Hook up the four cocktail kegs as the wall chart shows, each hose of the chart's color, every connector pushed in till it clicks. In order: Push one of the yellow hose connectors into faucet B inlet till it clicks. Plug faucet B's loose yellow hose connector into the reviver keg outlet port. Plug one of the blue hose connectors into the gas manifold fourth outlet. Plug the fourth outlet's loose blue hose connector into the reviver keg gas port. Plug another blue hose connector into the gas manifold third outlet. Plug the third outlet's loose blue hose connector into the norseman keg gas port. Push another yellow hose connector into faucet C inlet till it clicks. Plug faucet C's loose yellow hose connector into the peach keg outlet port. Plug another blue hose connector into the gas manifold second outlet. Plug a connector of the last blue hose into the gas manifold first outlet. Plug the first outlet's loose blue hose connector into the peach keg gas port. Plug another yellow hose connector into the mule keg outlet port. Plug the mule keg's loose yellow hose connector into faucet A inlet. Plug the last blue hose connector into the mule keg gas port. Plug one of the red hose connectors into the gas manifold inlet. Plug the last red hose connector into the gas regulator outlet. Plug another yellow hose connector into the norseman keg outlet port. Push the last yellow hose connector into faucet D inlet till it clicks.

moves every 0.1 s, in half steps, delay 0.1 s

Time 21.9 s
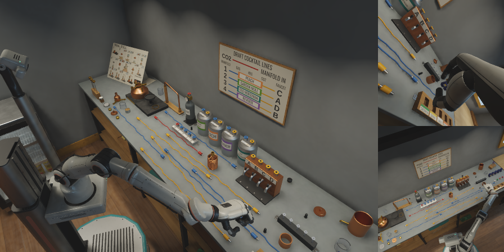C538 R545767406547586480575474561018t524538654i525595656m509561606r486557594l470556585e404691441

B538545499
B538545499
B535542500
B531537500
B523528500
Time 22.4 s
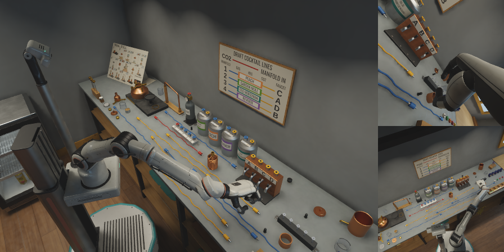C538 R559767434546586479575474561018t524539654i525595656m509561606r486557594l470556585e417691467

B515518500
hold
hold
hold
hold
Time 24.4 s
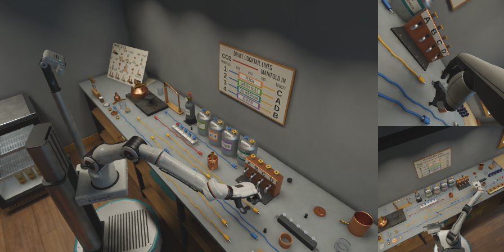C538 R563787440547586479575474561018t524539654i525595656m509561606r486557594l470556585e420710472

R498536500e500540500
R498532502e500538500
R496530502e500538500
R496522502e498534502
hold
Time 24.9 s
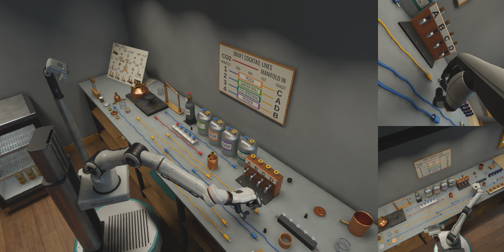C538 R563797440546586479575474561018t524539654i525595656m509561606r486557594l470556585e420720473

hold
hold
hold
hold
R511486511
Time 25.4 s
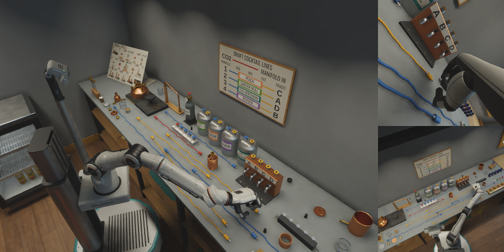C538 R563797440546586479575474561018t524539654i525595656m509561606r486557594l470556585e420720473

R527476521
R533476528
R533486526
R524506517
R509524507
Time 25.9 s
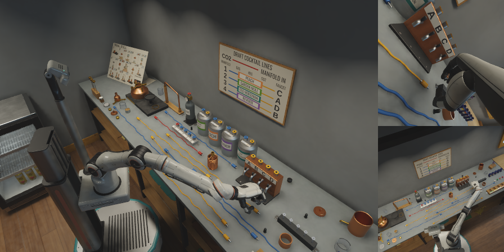C538 R571794446546586479575475561018t524538654i525595656m509561606r486557594l470556585e425726475

R500520502
R498504500
hold
hold
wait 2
R496496502
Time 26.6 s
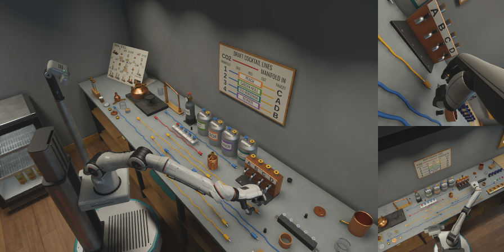C538 R571797446546586479575474561018t524538654i525595656m509561606r486557594l470556585e425727474

hold
R496496502
hold
hold
hold
R501508506488502499500t500504500i500496500
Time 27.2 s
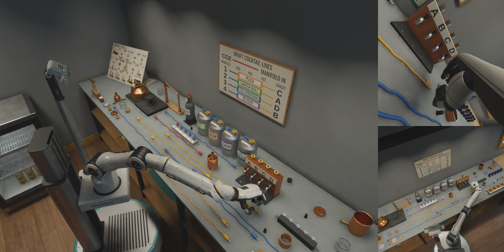C538 R571796446547586479575474561018t524538654i525595656m509561606r486557594l470556585e425726475

R501518512474504499500t501507498i501493498m500500498r500500498l500500499
R502524518468506500500t501501500i500498500m500501500r500500499l501500500
R502524516466506500500t500502499i500496499m500501500
R502528514470506501500t501512496i502487495m500500497r500501497l500500497
R501532512474506501500t500499500i500500501m500500501r500500501l500500501
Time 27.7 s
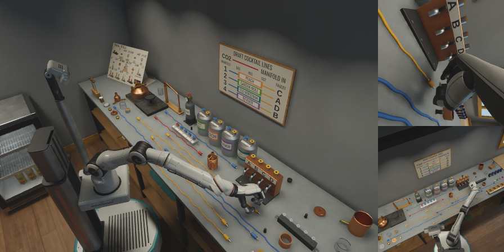C538 R572802448545579458577489562011t525544653i525589655m509562605r486557593l470556584e425722482

R499534508484504500500t500496502m500500502l500500501
R498530504
R498524502
R498518502
R498510500
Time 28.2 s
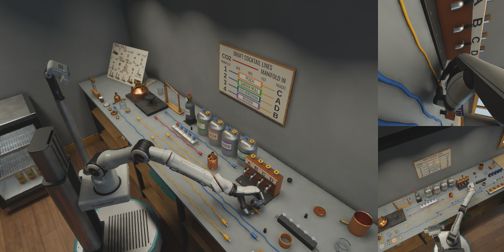C538 R572810449544574449579495561012t524543654i525590657m509562606r486557594l470556585e426723484

hold
R498506500t501500501
hold
Rt501504502i500497500
R498502502t501505501i500495500
R500502502i500495500
R500500502i501494500
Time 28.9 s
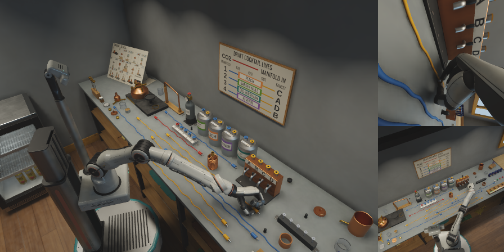C538 R572810449544574449579495561007t523547654i525587657m509562606r486557594l470556585e426724484

R500498502t502502501i501494500
Rt501498500i500499499
Rt501507496i501492495m500500498r500500498l500500498
Rt503517491i503484490m500499495r500500496l501500496
Rt503520491i504482490r500500496l501501496
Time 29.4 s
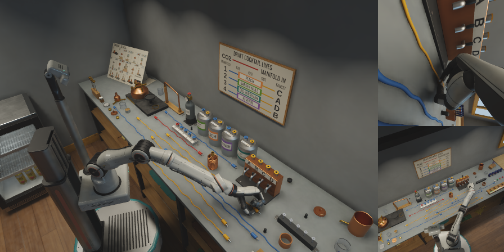C538 R572810449544574449579495561003t524548654i526583656m509562604r486557593l470556583e427724484

R498498500t503515493i503486492m500500495r500500496l501501496
Rt502512495i501488494m500500495r500500496l501501496
R498496500t502515494i501484492m500500496r500500496
R500470498t503518492i503482491m500500496r500501496l500501497
R500442496t502514494i503486493m500500496r500501496l500501497
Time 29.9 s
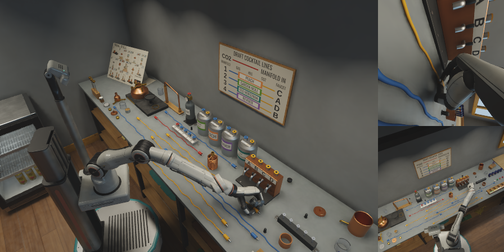C538 R572810449544574450579495561002t524548654i526583657m509561596r486557586l470557577e426723484

R500422496t501511495i501488494m500500496r499501496l500501497
R500432496m500500496r499501496l500501497
R500460498t502510496i501489495m500501497
Rm500502498r500502498l500501498
Rt502512495i502488494m500502499l500501499
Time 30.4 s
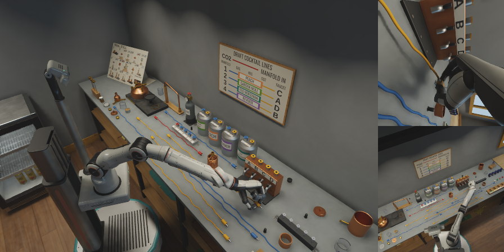C538 R573795448544574450579495561003t524548654i526582657m509562590r486558580l469559573e424720484

R498496500t501511495i502490494r500502499
Rr499502500 B500499500
B503492500
B508482500
Rt501512495i502488494 B511477500
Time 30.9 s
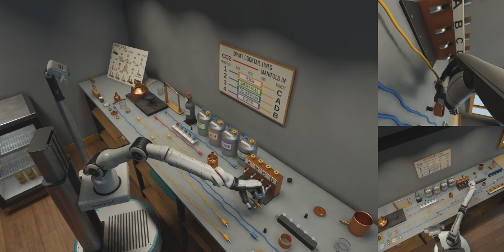C538 R574795446544574449579495561004t524548654i526582657m509564589r485561579l469560572e426719481

R500502498t501511495i502490495 B508484500
hold
Rt501512495i502488494
Ri502489494r500500499
Rt502511495
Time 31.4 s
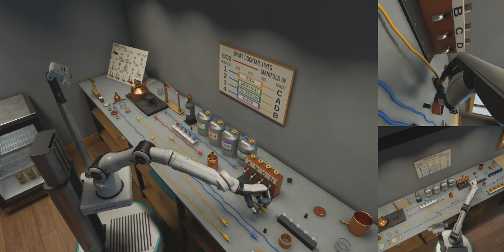C538 R578795441544574450579495561004t524548654i525582657m509564589r485561580l469560572e429719478

hold
hold
hold
R498462500
R500428498
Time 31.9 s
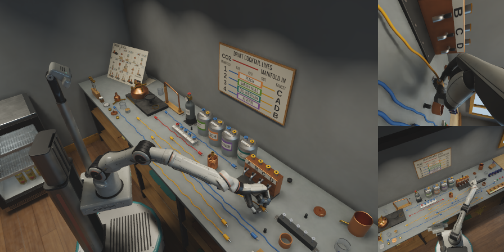C538 R578795441544574450579495561004t524548654i526582657m509564589r486561579l469560572e429719478

R500408496t501512495
R498418496t501515493i502486492
R500418496t502517492i503484491
R500414498t502513494i503487493m500501499r500501499
R500414498t501511495i502490495
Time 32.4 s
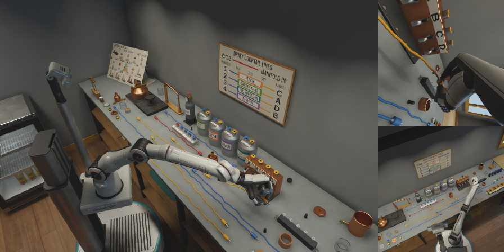C538 R578773440544574450579495561004t524548654i526582657m509564589r486561579l469560572e427716478

R500414498
R500418496t501512495i501488494
R502422498t502514493i502486492r499500500
R498450504506504499500t502517492i503484491
R495480513514510500500t503519490i504482489m500500501
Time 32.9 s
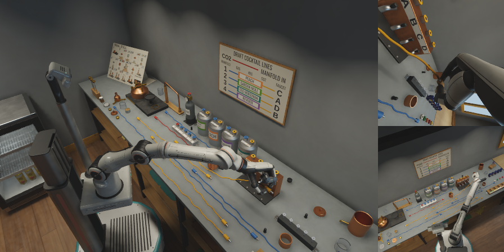C538 R579751439544574450579494561004t524548654i525582657m509565588r485561579l469560572e429720477

R496492519522514500500t503522489i504479488
R495492523526516499500t503524487i504477486
R493492523530516501500t503523488i502477486
R493492523532518500500
R494492521532520500500
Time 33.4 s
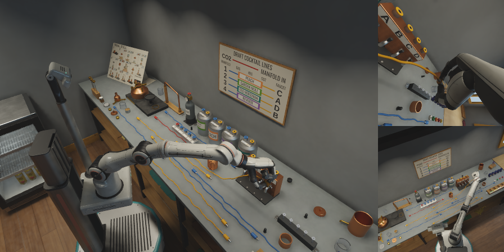C538 R578750445537585463587482547003t522549653i527583657m509565589r485561579l468560572e430721477

R494492521532518500500
R494492521532518500500
R492494519532518500500
R492494521532518500500
R492494521532520500500t506523489
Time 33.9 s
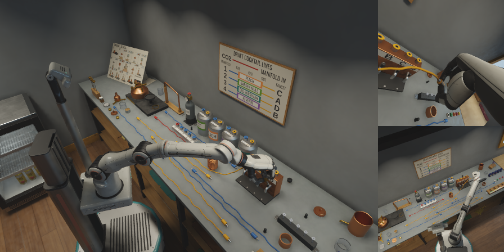C538 R577749452532594485593472523003t521549654i526583658m509565589r485561579l468560572e429719477

R492494521532520500500
R492494521532518500500
R492492519530518501500
R490496519530518501500
R490496521532518500500
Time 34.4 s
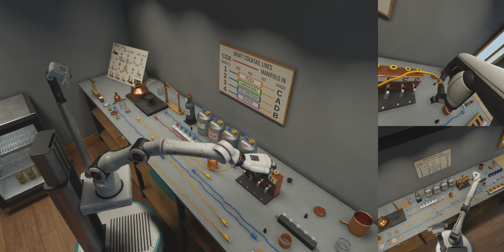C538 R575748458530595508595470496003t522549654i526583658m509565589r485561579l468560572e425714478

R490494519532520500500t507523488
R492496519532520500500t507519490i504480487m500500499
R490496521532518500500t506515493i503484490m500500497r500501498l500501499
R490498521532518500500t504511495i503488493
R490496519530518501500t501510496i502490495m500500499r500501499
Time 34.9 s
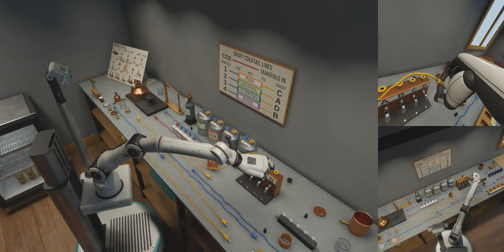C538 R573748465533589531592476470003t526549654i526582656m509565587r485562578l468561571e421708480

R490498521532518500500m500500501l501499501
R490498521532520500500m500500502r500500501
R490498521530518503500
R491496523530518501500
R490498521528516501500
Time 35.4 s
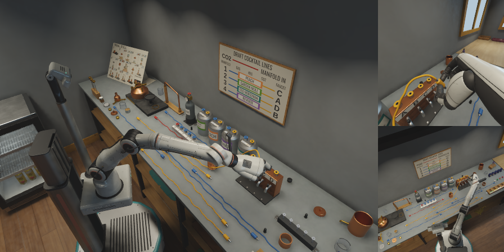C538 R572747471540577550585489449003t525549654i526582657m509565588r485562579l468560572e416702482

R490498519524514501500
R494498515516510500500
R493498513512506501500
R495496507506504501500
R496498502
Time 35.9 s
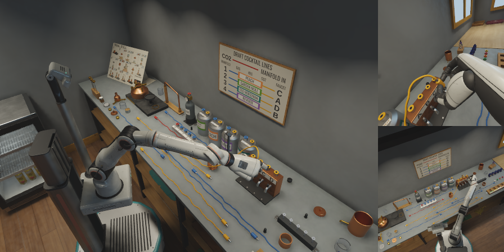C538 R571747476545567558579500439003t525549654i526582657m509565588r485562579l468560572e413700483

hold
hold
B499501500
B495508500
B491517500
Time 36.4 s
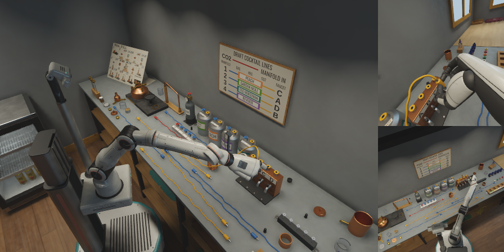C538 R570747476545568558579500439003t525549654i526582657m509565588r485562579l468560572e412700485

Rt501511495i502489494 B489521500
Rt501513494i502487493 B492515500
Rt501510496i502490495
R502502496502500500500
hold
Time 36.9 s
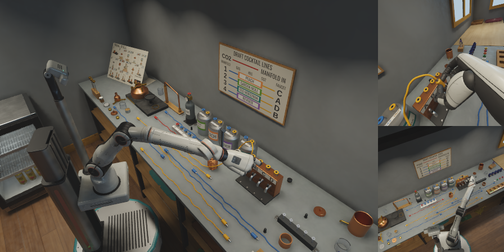C538 R565746483545568558579500438003t525549654i526582657m509565588r485562579l468560572e408700490

hold
hold
hold
hold
R513508513
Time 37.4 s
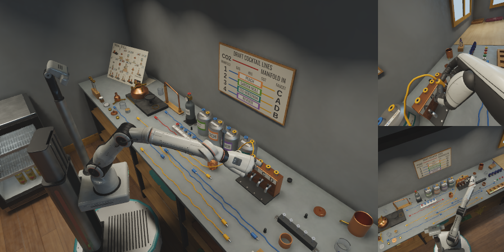C538 R565747482545567559579500439003t525549654i526582657m509565588r485562579l468560572e408700489

R531520525
R542532534t501511495i502489494
R542532534
R533530528t501513494i502487493
R525526521t501515493i503485492
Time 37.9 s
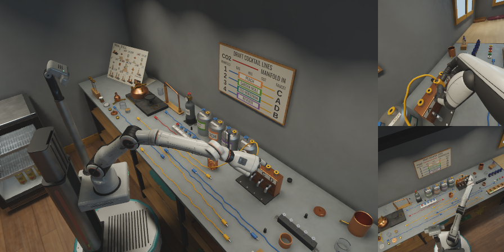C538 R574754489545567559579501439003t525549654i526582657m509565588r485562579l468560572e417708491

R511512511t502517492i504483490
Rt501513494i503486493m500500499r500500499
Rt501511495i501489494
R498498500t501509496
Rm500500501
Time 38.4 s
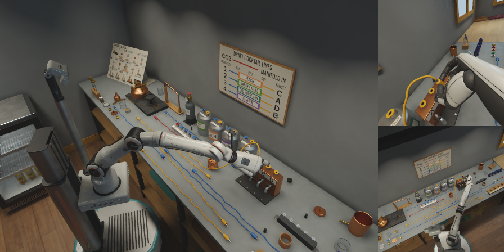C538 R577757491545567559579500439003t523549654i526582657m509565588r486562578l468560572e418709491

Rt502510496i501490494r500500501
hold
R501500508508500495500
R508504519519500488500
R513510527526500485500t502511495i502489494
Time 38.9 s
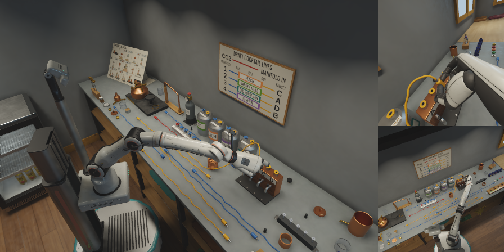C538 R578757493547564561579501439003t524549654i526582657m509565589r486562579l468560572e418709491

R515510528528502485500t503514494i503486492
R515510526528502485500t503517492i504483490
R515512528528502483500t503520491i504481489
R515514526526502485500t503522490i503479487
R513516523517502490500t504522489i501477485
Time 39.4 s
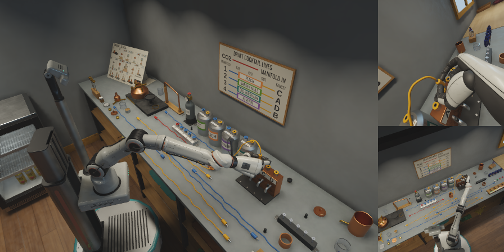C538 R583759501555539574579505438002t524550653i530582657m509565589r486562579l468560572e421713492

R508512515
hold
Rt505521489i504477486
R498496500t504517492i503481489m500500499r500500499
Rt504513494i502485491m500501498r499501497l500501498
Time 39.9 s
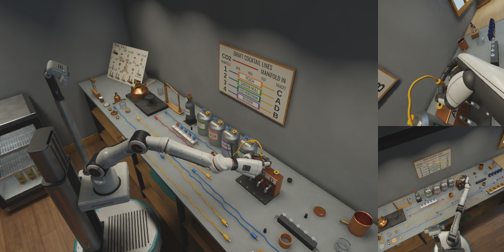C538 R585761503557534575578506438003t523550654i526583657m509565589r486562579l468560572e422715492

Rt504509496i502489494m500500498r499501498l500501499
R498498500t503509496m500499500l501500500
R498500500502498500500m500499501r500500501l501499501
R498504500
R496506500
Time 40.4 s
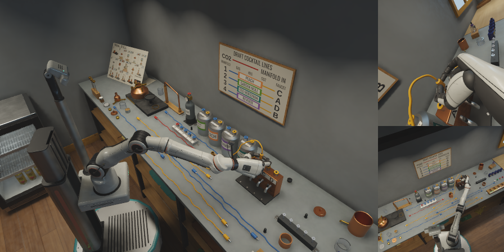C538 R585762503556533576579507439003t524549654i526582657m509564588r485562578l468560571e423715492

R496504502
R498504502
R498504500
Rt501510496m500500501l501500501
Rt501513495i502487493r500499501
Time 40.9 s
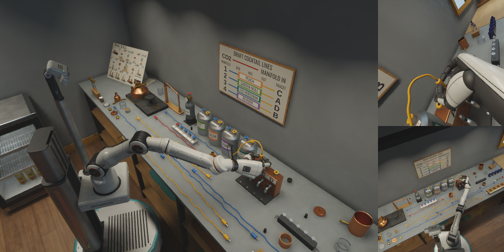C538 R585763504556533576579506439003t525549654i526582657m509564588r485562579l468560571e423716492

Rt501515493i503485491
Rt502518492i504482490
R498500500t502522489i504479487
R498490500i504478486
R498482500t502518492i500482489m500500499r500501499
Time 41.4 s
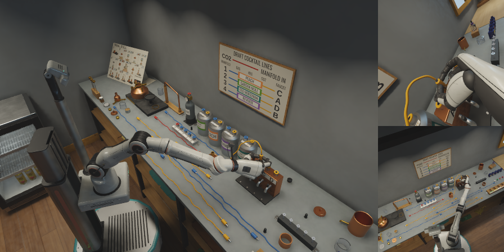C538 R585763504556533576579507439002t524550654i529582657m509564589r486561580l468560572e423716492

R498484500t503514494i501485492l500500499
Rt502510496i502489494r500501498
Rt502509496i502490494r500500499
Rl501500500
Rm500500501l501500501
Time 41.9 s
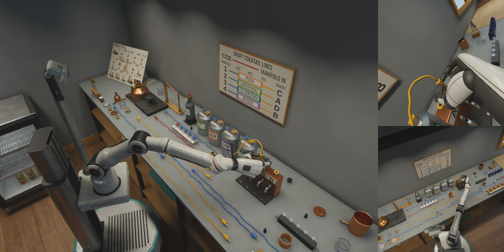C538 R585761503556533576579507439003t524549654i526582657m509564588r486562578l468560571e423715492

R496500502502500498500
R498502502503500490500
R498502502506500485500
R498502500505500489500t502511496i502489494
R498502498t503514494i503486492r500500501
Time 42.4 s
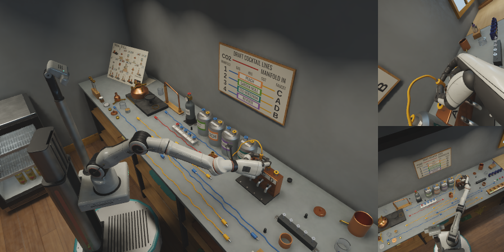C538 R585762504558528577579503439003t524549654i526582657m509564589r486562579l468560572e423716492

R498504500t502516493i503484491
R498506500t502515493i503485491
R498506502t502510496i502489494m500500499r499501498l501500499
R498504500r499500499
Ri502490495l501500500
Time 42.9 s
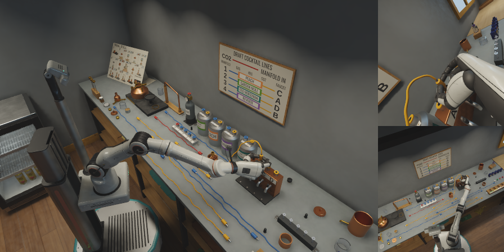C538 R585763504558527577579502439003t524549654i526582656m509564588r485562579l469560571e424717491

Rt502512495i503488493m500500501
Ri502488494
Rt501510496i501490495
Rt501512495i502488494
R498500502t501511496i502489494
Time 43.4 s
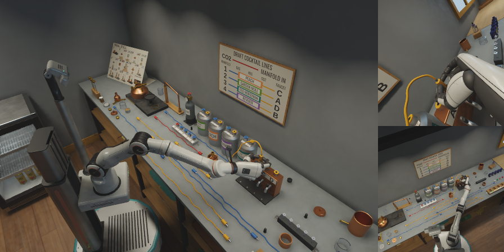C538 R585764503558527577579502439003t524549654i526582656m509564589r485561579l469560572e424717491

R498510502t502513495i503487493
R498522502t502516493i503484491
R498528504t503520490i504480488
R500528504t503523488i505477486
R498526504t503526487i506475484
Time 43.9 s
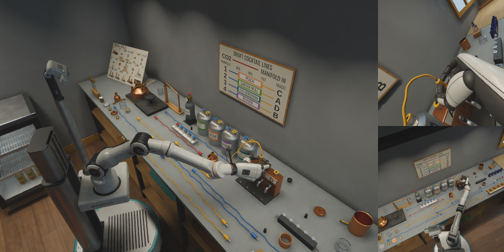C538 R585766503558526577579502439003t525549654i526582656m509564589r485561579l469560572e424718491

Rt503529484i506472481
R498518504t503530483i506471480
R498508502
R498504502502500502500i506471480
hold
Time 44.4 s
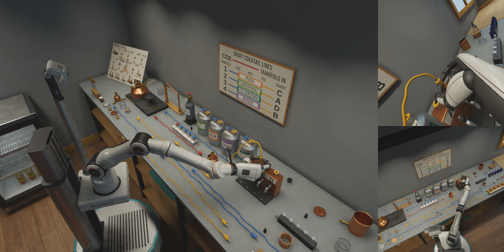C538 R585766503558527576579502439002t526550654i527582656m509564589r485561579l469560572e424717491

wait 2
R498502502t502519491i504481489
R498500502t500503499i500496499l500500501
Rt500499500i500501500l500500501
R498500502498500500500t500498500l501500500
R498496504487500506500t500498500i500502500l501500500
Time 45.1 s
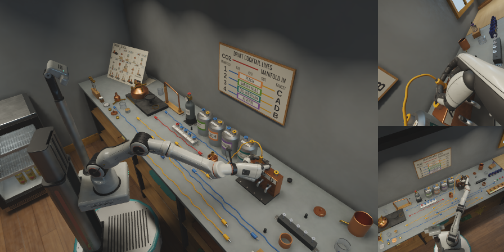C538 R585766503559528576579502439005t526547654i525584657m509564589r485561579l468560572e424717491

R499490506473500511500t500498500i500502500
R501484506469500514500t501496500i500504500
R500484504471500513500i500503499
R500488502477502509500t500499500m500500501r500499500
Rt499501500i500501500m500499507r500500504l500500504
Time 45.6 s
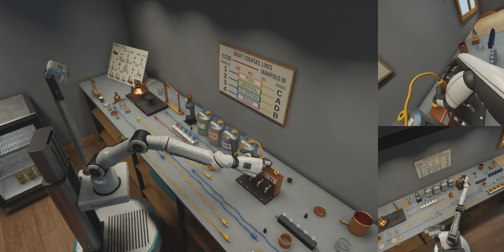C538 R585765504555551567579496439012t526543654i525588656m509564589r485561579l468560572e423714494

R496498500496500500500m500499508r501497508l501498506
Rt499500501m500500508r501495507l502497508
Ri499501500m500500508r500498507l501498504
Rm500499507r500501505l500500502
R498498500m500500503r500501505l500500502
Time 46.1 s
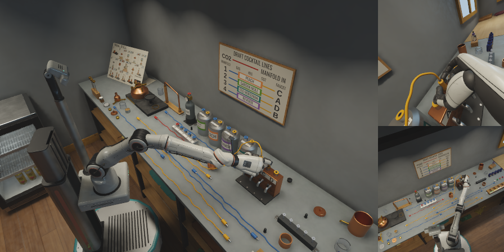C538 R585765504554552566579495439011t525544655i525590656m509563603r486558590l469557580e422714494

Rm500500502r500500503
R498498498i500499500m500500502r500499502l501500502
Rl501500502
hold
Rl500499501
Rt499502500i500498500l500499501
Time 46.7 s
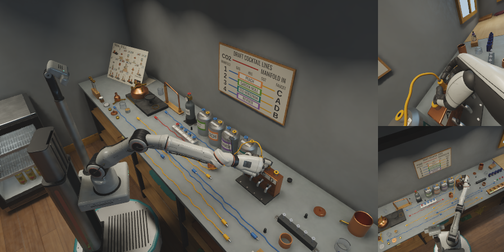C538 R585765504554552566579495439011t525544655i525589657m509562605r486557593l469556584e422714494

R498498502t500505500i501495500
Rt500505500i501495500
Rt500499500i501495500
Ri500495500
Rt501508496i501491496m500500499r500500499l501500499
Rt503522489i504482488m500500495r500500496l501501497
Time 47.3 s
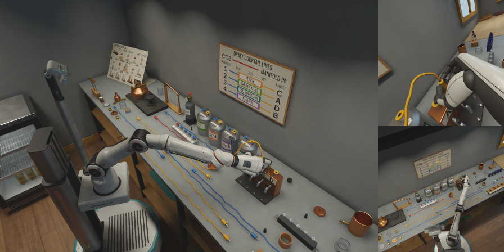C538 R585765504555552566579495439006t524545655i526583657m509562605r486557593l469556584e422714494

Rt504532482i506473481l501501496
R498496500500500500500m500500495r500500496l501501496
Rt504530484i504472482m500500496r500500496l501501497
Rm500500496r500500496l500501497
Rm500500496r500501496l500501497
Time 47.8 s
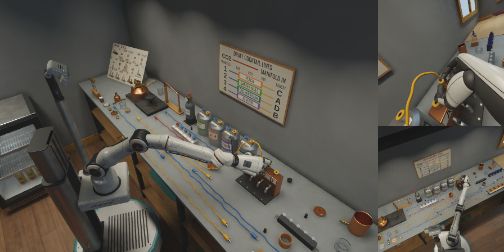C538 R585765504554552566579495439001t524550653i526582655m509562597r486557587l470557578e423714494

R500496500m500500496r500501496l500501497
Rm500500496r499501496l500501497
R498498500m500500496r499501496l500501497
R496504500
R496514500m500502498r500502498
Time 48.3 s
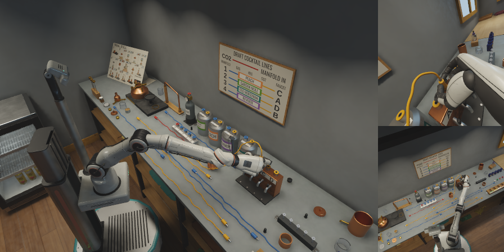C538 R585765504554552566579495439001t524550653i526582655m509562591r486558581l469559573e423714494

R496526500
R496538500
R496546502t504529485r499502499l500500499
R494552503
R492546503
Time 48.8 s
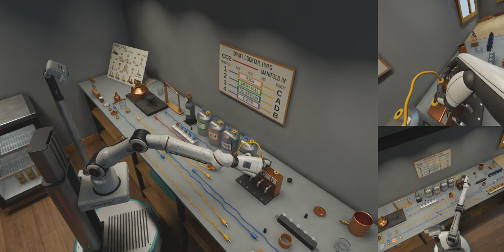C538 R585767504555551566579494439001t527551652i526582655m509564589r486561579l469559572e423715494

hold
hold
R498540500
R500524498
R500506498
